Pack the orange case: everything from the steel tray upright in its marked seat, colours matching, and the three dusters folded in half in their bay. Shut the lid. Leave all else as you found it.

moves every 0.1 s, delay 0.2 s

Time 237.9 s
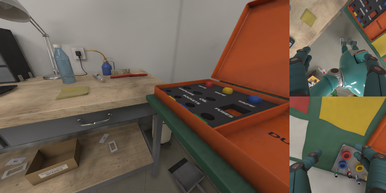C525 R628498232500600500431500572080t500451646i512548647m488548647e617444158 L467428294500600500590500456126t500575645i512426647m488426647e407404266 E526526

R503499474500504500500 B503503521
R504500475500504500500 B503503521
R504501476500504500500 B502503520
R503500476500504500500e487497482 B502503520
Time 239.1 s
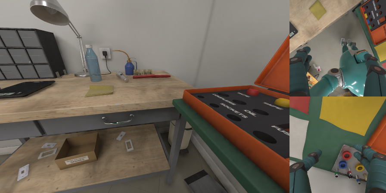C525 R633498202500600500444500583080t500451646i512548647m488548647e600437135 L467428294500600500590500456126t500575645i512426647m488426647e407404266 E526526

R500500486 B502502512
R499499487500502500500 B502501511
R500500488500502500500 B501501510
R501501489500502501500 B501501509
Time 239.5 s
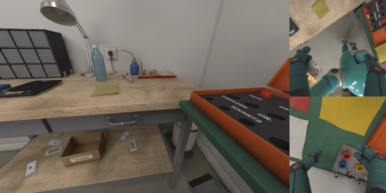C525 R633498195500600500447500585080t500451646i512548647m488548647e595435131 L467428294500600500590500456126t500575645i512426647m488426647e407404266 E526526

R500500490 B501501507
R500499492499502500500 B501501506
R500500494 B501501506
R500500495 B501501505
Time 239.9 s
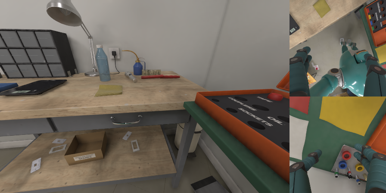C525 R633498191499600500449499586080t500451646i512548647m488548647e592435128 L467428294500600500590500456126t500575645i512426647m488426647e407404266 E526526

R500500496 B500501503
R500500497 B500500502
hold
R500500499500501500500
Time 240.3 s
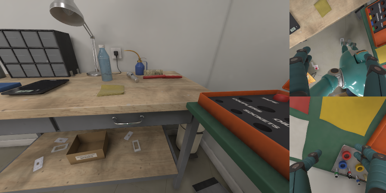C525 R633498189500600500450500587080t500451646i512548647m488548647e590434128 L467428294500600500590500456126t500575645i512426647m488426647e407404266 E526526

hold
hold
hold
hold
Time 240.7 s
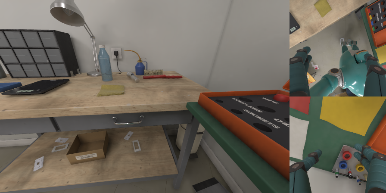C525 R632498188500600500451500587080t500451646i512548647m488548647e590434127 L467428294500600500590500456126t500575645i512426647m488426647e406404266 E526526

hold
R502501501500498500500
R504502503500496500500
R507504505500494500500
R509505506500491500500
